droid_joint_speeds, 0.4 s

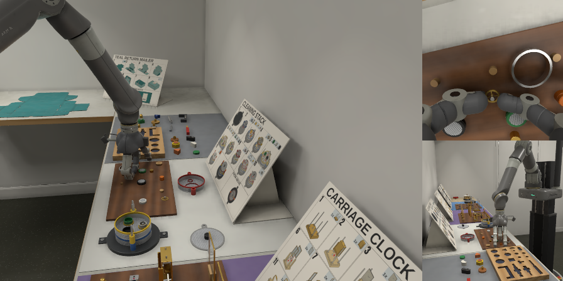R joints -29 53 -13 100 13 35 -58, 581 178 11, 0 0 -100, 63 78 0, 10, tips 0 -18 158, 30 125 157, 0 16 160, -30 124 157. Torso joints 874. Base. Camera 188 -901 613, 52 76 -38, 83 -56 2

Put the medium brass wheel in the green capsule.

[-0.02, -0.10, -0.02, 0.05, -0.04, 0.06, 0.00, 1.00, 0.000, 0.007, -0.004, 0.000, -0.026, 0.020, 0.000, -0.011, -0.005, 0.000, -0.024, 0.019, 0.000, 0.000, 0.000, 0.000]
